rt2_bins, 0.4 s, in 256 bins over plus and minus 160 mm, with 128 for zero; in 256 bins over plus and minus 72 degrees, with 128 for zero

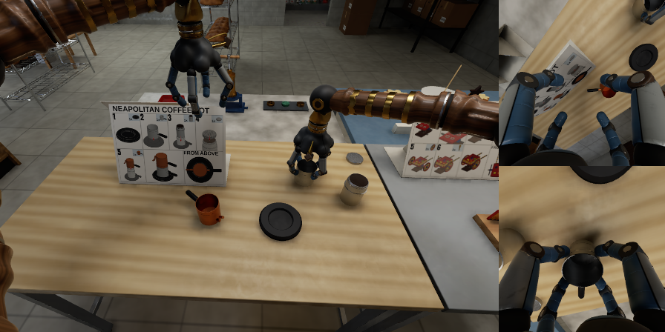R 736 -183 69, 0 0 -100, 90 44 0, 73, tips 0 -45 180, 46 0 179, 0 48 179, -46 0 179. L 739 179 333, 0 0 -100, 0 -100 0, 100, tips 0 60 179, 59 0 179, 0 -59 179, -59 0 179. Base. Camera 120 4 678, 71 4 -70, 5 -100 0

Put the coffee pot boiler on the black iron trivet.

0 127 128 132 128 128 127 184 128 138 124 114 128 124 128 113 123 142 128 124 128 128 128 128 128 128 124 128 128 128 128 128 128 128 128 128 128 128 128 128 128 128
